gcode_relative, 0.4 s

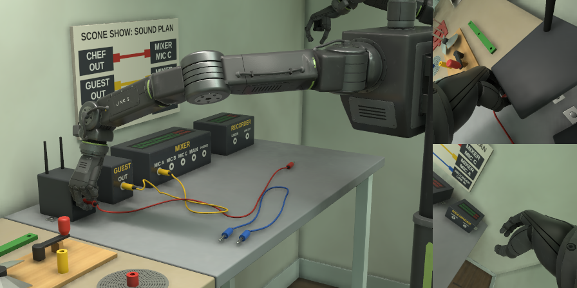R 497 -316 360, 17 3 -98, 97 17 17, 25, tips 13 21 104, 20 58 105, 6 59 105, -8 34 55, -18 33 50. L 510 577 44, 11 -36 -93, 17 -91 37, 8, tips 11 -28 104, 19 -49 105, 4 -49 105, -8 -36 47, -18 -35 43. Base. Camera -657 1398 533, 66 -71 -25, -73 -68 -1

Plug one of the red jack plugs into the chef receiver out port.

T1 G91 G1 X0.6 Y0.1 Z-0.2 A0.0 B0.0 C0.0 S25.6
T2 G91 G1 X-4.2 Y0.2 Z-1.3 A0.0 B0.0 C0.0 S0.0
M100 (base) 0.3 0.0 0.0
